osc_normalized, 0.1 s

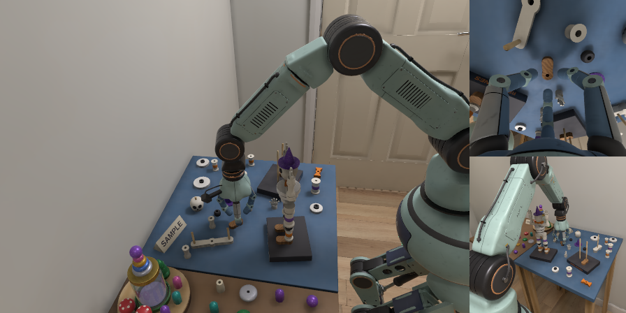R 509 97 838, 0 0 -100, 27 -96 0, 38, tips 0 -27 147, 24 13 147, -23 14 147. Base. Camera 303 760 1549, 23 -78 -59, -97 -23 -8

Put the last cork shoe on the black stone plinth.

[0.003, 0.001, -0.036, 0.000, 0.000, 0.000, 0.46, 0.000, 0.000, 0.000, 0.000, 0.000, 0.000, 0.000, 0.000, 0.000, 0.000, 0.000, 0.000]
